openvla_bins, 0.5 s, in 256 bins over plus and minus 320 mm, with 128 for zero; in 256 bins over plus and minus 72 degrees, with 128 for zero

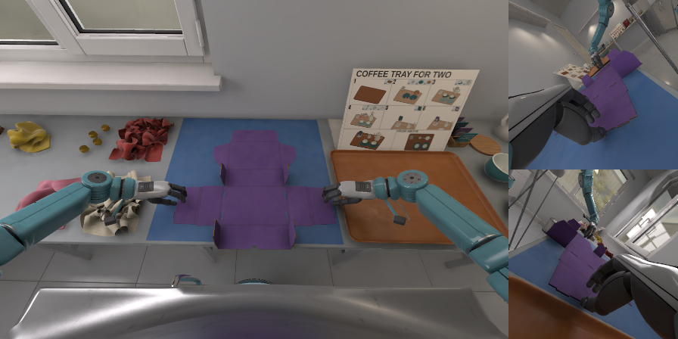R 257 104 679, -36 45 82, -90 -38 -18, 20, tips 16 30 124, 21 64 125, 4 64 125. L -255 105 679, 36 45 82, -90 40 18, 20, tips 15 -30 125, 22 -64 125, 4 -64 125. Base. Head 0 56. Camera 1426, 0 -56 -83

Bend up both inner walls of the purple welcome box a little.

123 128 127 130 119 134 24 128 128 128 128 128 128 128 128 128 132 128 127 131 137 123 51 128 128 128 128 128 128 128 128 128 128 128 128 128 128
